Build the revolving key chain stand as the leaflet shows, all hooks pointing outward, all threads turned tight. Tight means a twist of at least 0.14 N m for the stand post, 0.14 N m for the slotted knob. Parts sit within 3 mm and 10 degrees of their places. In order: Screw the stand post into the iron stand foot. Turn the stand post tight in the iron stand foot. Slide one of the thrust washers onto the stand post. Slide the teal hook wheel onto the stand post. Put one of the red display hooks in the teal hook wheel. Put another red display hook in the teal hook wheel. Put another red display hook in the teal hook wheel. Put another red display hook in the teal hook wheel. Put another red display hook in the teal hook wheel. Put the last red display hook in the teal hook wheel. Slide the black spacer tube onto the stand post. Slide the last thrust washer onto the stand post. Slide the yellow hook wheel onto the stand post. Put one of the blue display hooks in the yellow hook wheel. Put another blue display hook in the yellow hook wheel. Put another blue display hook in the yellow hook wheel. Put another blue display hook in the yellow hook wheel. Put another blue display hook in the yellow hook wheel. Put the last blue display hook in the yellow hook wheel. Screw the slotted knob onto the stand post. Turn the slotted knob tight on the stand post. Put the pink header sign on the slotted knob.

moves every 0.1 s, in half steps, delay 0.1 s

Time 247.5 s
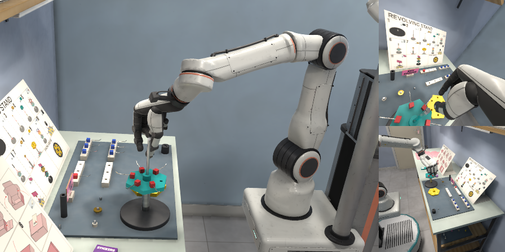C523 R482630513491599495435498576008t521545677i522587678m509561604r486557594l470556584e604552538

R394508535493526516500
R394510531493524516500
R396516528493526516500
R398524526493528518500
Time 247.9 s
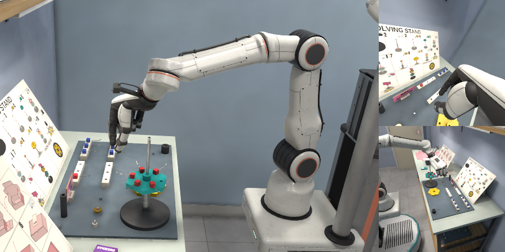C523 R457632522480598490453499588008t521545677i522587678m509562606r486557594l470556584e587553532

R404542522493530520500
R415560521495530522500
R435580516497530522500
R455590509497530522500
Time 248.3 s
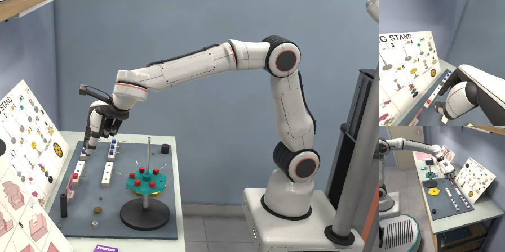C523 R437639527469594490471500596008t521545677i522587678m509562606r486557594l470556584e568558528

R478582503497524518500
R492566500497516514500
R500548498500508508500
R502534500
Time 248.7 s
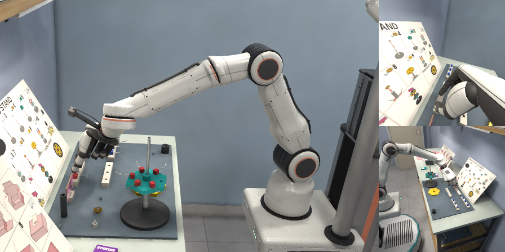C523 R428657529454589495491500600008t521545677i522587678m509562606r486557594l470556584e558564524

R502524500
R502518502
R502510500
hold
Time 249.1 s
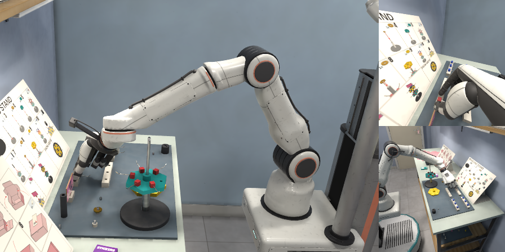C523 R428664529453588496492500600008t521545677i522587678m509562606r486557594l470556584e555565523

R502502500
hold
Rt501504500i500499501
Rt501506500i500496501
R502500500t501501499i500496500
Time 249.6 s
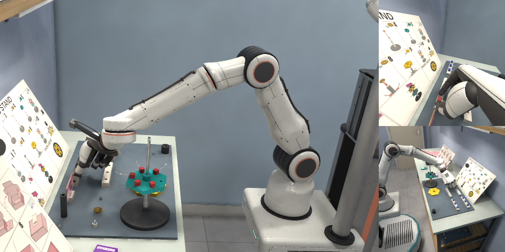C523 R428664529453588497492499600008t521545677i522587678m509562606r486557594l470556584e555565523

Rt501504499i500497499
Rt501508498i501494498m500500498r500500499l500500499
Rt501509498i501493498m500499495r500500496l500500496
Rt501509498i501493498
Rt500509498i500496499m500500495r500500496l501501496
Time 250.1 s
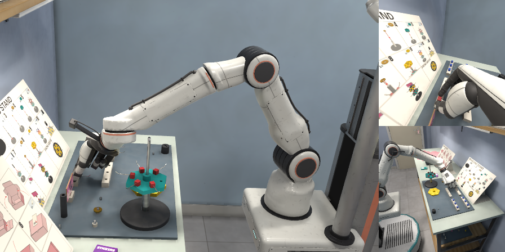C523 R428664528453588496492500600003t521547677i523582677m509562604r486557592l470556583e555565523

Ri500496498m500500495r500500496l501501497
Rt501510497i501495498r500501496l501501497
R502498506t501511497m500500496r500501496l500501497
R502494508m500500496r500501496l500501497
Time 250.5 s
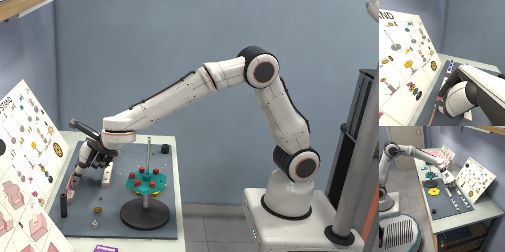C523 R428664528453588496492500600002t521548677i523580677m509562598r486557587l470557578e555565523

R502490508m500500496r500501496l500501497
R502484508m500500496r500501496l500501497
R502480506m500501496l500501497
R502478504i500494498r499502498l500501498
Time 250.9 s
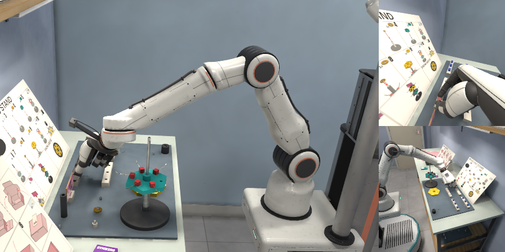C523 R428663529453588496492500600000t522550677i523580677m509562593r486558582l469558574e556565524

R502468502t499504499i500495499m500502498
R506450500500502500500t500502500i500498500m500501500l501500501
R518428497500504500500m500500502r500500502l501499502
R534416494500506500500m500499504r500500503l501499503
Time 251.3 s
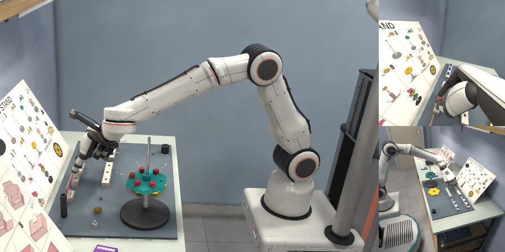C523 R428656529453588497492500600001t521550676i523581677m509564590r486560580l469559573e558563524

R555414491500506500500t500504499i500495499
R573424490500506500500i501494498
R589444489500506498500t500505499i501493498m500500499r500500499l500500499
R599458488500506498500t500506498i501492497m500501497r500501497l500500498
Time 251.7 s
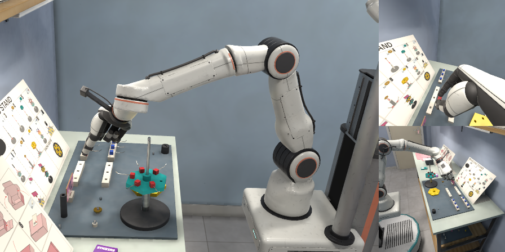C523 R439638528453588499496500600000t521550677i523581678m509563594r486560583l469558575e570558526

R603472486500506498500t501508498
R605482484t501509497i501491497m500501497r500501497l500501498
R607490485500504498500
R605494482500506498500
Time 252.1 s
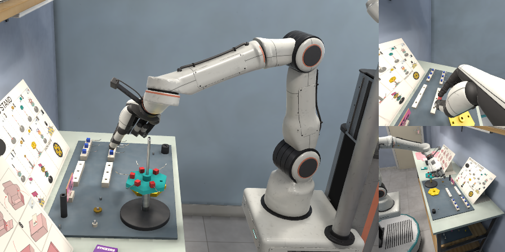C523 R461631525453588500500500600000t521550677i523580677m510564591r486561581l469559573e588553531

R606494476500506498500
R602494470500506498500
R599496458498506496500
R588496445498506496500
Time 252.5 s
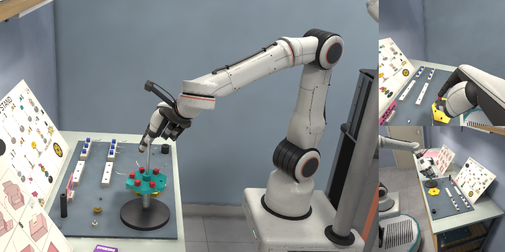C523 R483630520452588503504499600000t521550676i523580677m510564590r486561580l469559572e602552537

R560496430500506496500
R531500418500504496500
R507510412498504496500
R499516416498504498500
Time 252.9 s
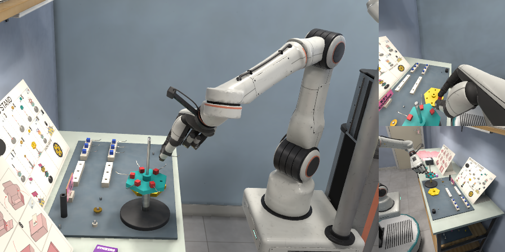C523 R496628507452588504508499600000t521550676i523580677m510564590r486561580l469559572e602552538

R496522442
R498524472498502500500
R500516492
hold
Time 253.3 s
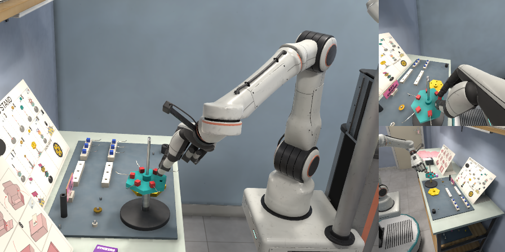C523 R496633492453588506511499599000t521550676i523580677m510564590r486561580l469559572e594552529

Rt501505499i501494498
Rt501503499i501498499m500499501r499500501l501499501
R500500502m500499503r500499502l501499502
R502504500i500497499m500499504r500499503l501499503
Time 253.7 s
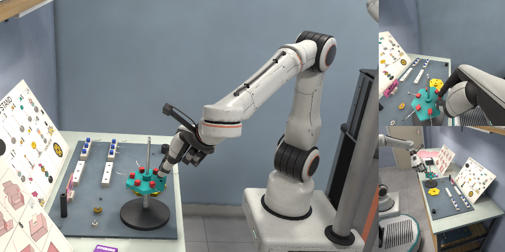C523 R496634492453588505511500599001t521550677i523580677m510564590r486561580l469559572e594552529

R502510500500502500500r500499503
R502512502
R502510502
Rm499500501r500500501l501499501
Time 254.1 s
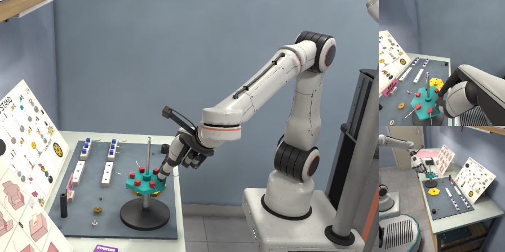C523 R497636492453588506512500599001t521550676i523581677m510563593r486559583l469558575e594552528

hold
R500500502
hold
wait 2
R500504502
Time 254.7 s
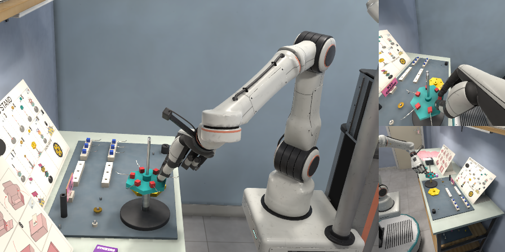C523 R497636492453588506512500599001t521550676i523581677m509563594r486559584l470557576e594552528

R500506502
R502506502
hold
hold
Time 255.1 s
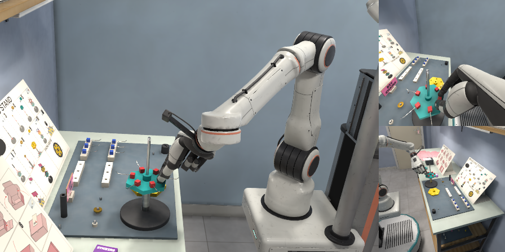C523 R497638492453588506512500599001t521550676i523581677m509563594r486559584l470557576e593552528

R500498502
Rt500503500i500497500
Rt500501500i500499500
Rt500499500i500501500
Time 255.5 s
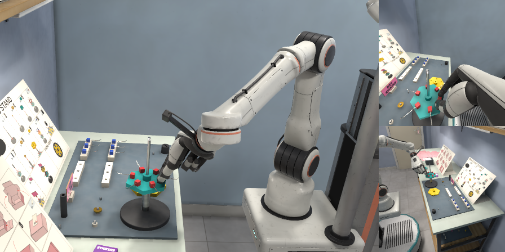C523 R497638492453588506512500599001t521550677i523581678m509563594r486559584l470557576e593552528

hold
Rt500498500i500502500
Rt500497500i499503500
hold
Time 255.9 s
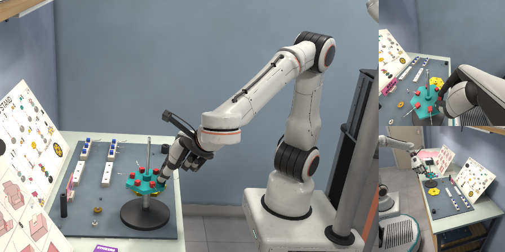C523 R497638492453588506512500599003t521548677i523582677m509563595r486559584l470557576e593552528

Ri499503500m500500503r500500503l500499502
Ri500504501r500498506l500499505
Rm500501505r500498507l500499506
R502498502m499500503r500498505l501499505
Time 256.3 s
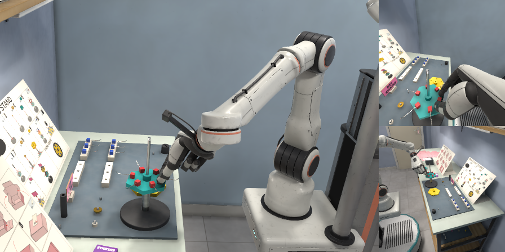C523 R497637492453588506512500599007t521546677i522586678m509563597r486558589l469556580e593552528

R502490502i500501500m499500503r500500503l501500502
R500482502m499500503r500500502l501500502
R500476502m500500503
R500474502m500500503
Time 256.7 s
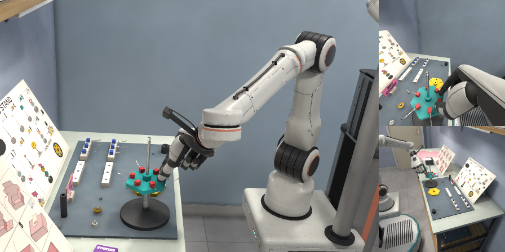C523 R497635492453588506512500599008t521546677i523588678m508563601r486557593l470556584e594552528

R500474502
R500478502m500499502
R500486502
Rm499499502
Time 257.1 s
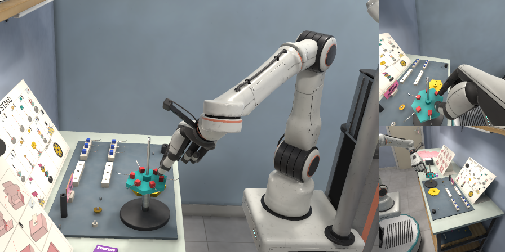C523 R497630492453588506512500599008t521546677i523588678m508562604r486557593l470556584e595552529

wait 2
R502498502i500501500
Rt500493502i501509502m499500506
Rt500475503i503524503m498503527
Rt500455502i504541503m498532559
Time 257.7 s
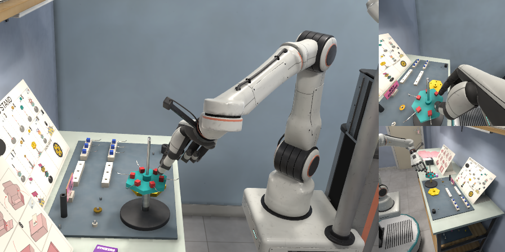C523 R497630492453588506512500599008t521545677i523588678m507562606r486557593l470556584e595552529

Rt501450498i508542500m500576563
Rt501463495i506534495m501573541
Rt501481496i508520495m500553513
Rt500493498i504513496m501523500
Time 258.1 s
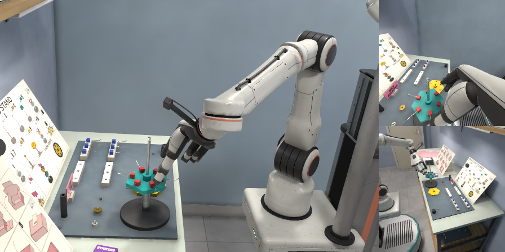C523 R497630492453588506512500599105t521496678i530634681m506612675r486557593l470556584e595552529

hold
Rm501505499
R500498502t500504501i500500499m501497500
R500486502t500510501i500495499m501491500
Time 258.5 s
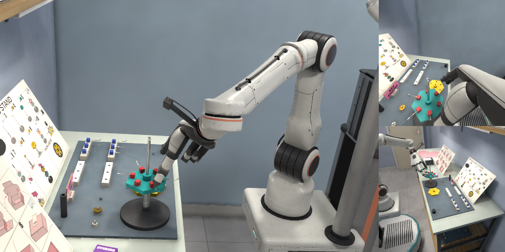C523 R497630492453588506512500599136t521484675i535644679m508649678r486557593l470556584e595552529

R500470502t500512501i499492499m501488500
R498444504t500513500m501488500
R492424503500498498500t500512500i500492499m500488500
R482410507500496498500t500512500i500489500m500488500
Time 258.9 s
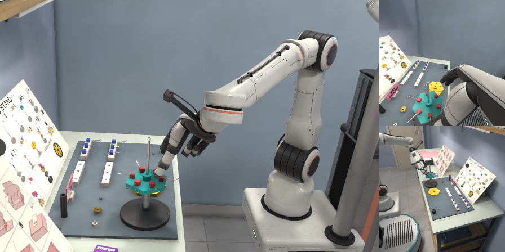C523 R496623492453588506512500599117t522497677i534635678m509637678r486557593l470556584e595552530

R467410510500496498500t500513500i500487500m500488500
R449428515500494498500t500512500i500487500m500488500
R433456518500490498500t500511500i500488500m500488500
R416490523500486498500t500510500i500488500m500488500
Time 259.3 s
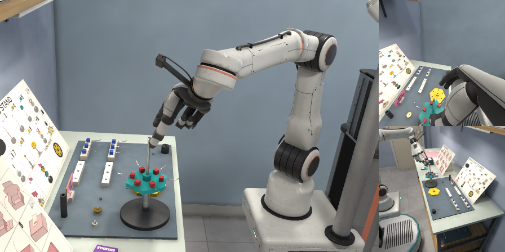C523 R491607493455589504509500600091t522511677i534623678m509623678r486557593l470556584e594552530

R408516522500482498500t500509500i500488500m500488500
R403530518500476496500t500509500i500488500m500488500
R399534510500470494500t500509500i500488500m500488500
R400536498502464492500t500509500i500490500m500490500
